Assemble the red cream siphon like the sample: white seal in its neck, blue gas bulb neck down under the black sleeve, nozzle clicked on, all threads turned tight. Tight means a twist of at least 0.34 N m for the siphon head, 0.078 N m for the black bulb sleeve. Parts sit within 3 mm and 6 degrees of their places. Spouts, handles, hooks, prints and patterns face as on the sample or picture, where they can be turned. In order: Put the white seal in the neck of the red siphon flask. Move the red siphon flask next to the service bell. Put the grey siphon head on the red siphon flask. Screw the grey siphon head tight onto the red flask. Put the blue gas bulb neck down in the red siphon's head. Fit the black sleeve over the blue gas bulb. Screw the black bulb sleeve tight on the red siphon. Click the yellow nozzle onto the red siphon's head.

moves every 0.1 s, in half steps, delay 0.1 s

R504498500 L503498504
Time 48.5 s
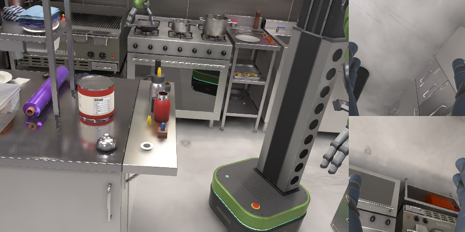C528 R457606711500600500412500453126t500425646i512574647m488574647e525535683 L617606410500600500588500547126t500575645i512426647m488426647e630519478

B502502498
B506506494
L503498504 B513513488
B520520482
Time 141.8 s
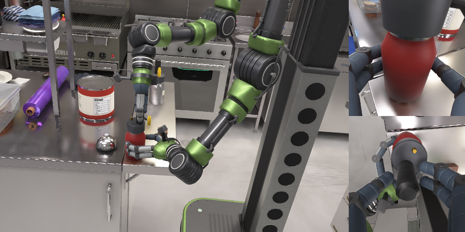C528 R484621473500600504485496599036t500473646i512526647m488526646e545561549 L481649474414517548548500588057t500538645i512464646m488464646e565573464

R502498501498360499500
R503496502498360499500
R503496502498360499500
R505496503499360497500
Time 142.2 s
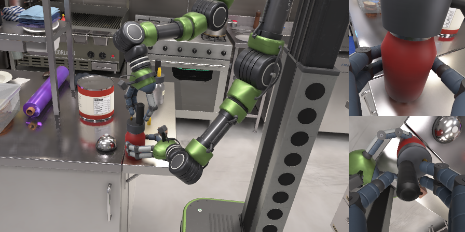C528 R484621473497600502418496558036t500473646i512526647m488526646e535553541 L481649474414517548548500588057t500538645i512464646m488464646e565573464

R504496505499360497500
R504496505501360498500
R504496505500360500500
R504496505500360500500
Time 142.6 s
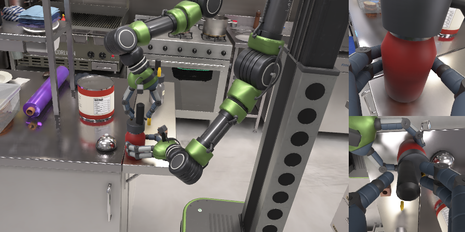C528 R484621473497600499402497482036t500473646i512526647m488526646e527541530 L481649474414517548548500588057t500538645i512464646m488464646e566573464

R503496506501360498500
R503496504501360498500
R503496504500360500500
R503496504500360500500
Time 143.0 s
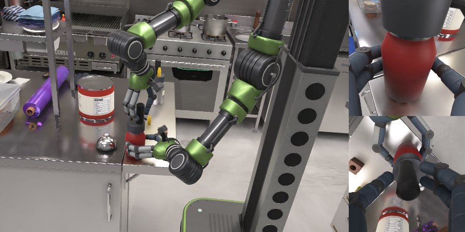C528 R483621473499600497445497417036t500473646i512526647m488526646e526530521 L481649474414517548548500588057t500538645i512464646m488464646e566573464

R503496506502360501500
R502496505502360501500
R502498505502360501500
R500498504501360503500
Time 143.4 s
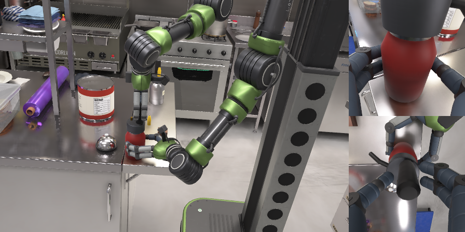C528 R483621473501600497522497402036t500473646i512526647m488526646e535541524 L481649474414517547548500588057t500538645i512464646m488464646e566573464

R501498503499360502500
R501498503499360502500
R502498501500360500500
R503498502501360503500
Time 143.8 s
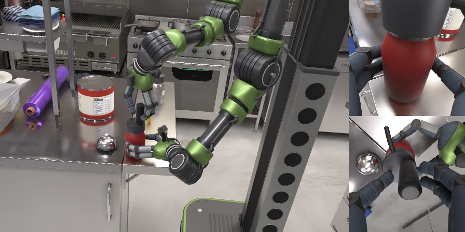C528 R483621473503600498585496448036t500473646i512526647m488526646e545554534 L481649474414517548548500588057t500538645i512464646m488464646e566573464

R502498501499360502500
R502498501499360502500
R502498501499372502500t500509500i500491500m500493501
R502498501498394503500t500503499i500498499m500499500
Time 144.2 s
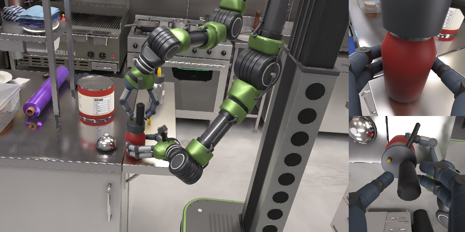C528 R483621473504600501597496525035t500473646i512525647m488526646e551562544 L481649474414517548548500588057t500538645i512464646m488464646e565573464

R500498500496426503500t500508498i500494499m500495499
Rt500506500i500495500m500495500
Rt500504500i500496500m500496500
R503498504500496500500t500503501i500499501m500496501
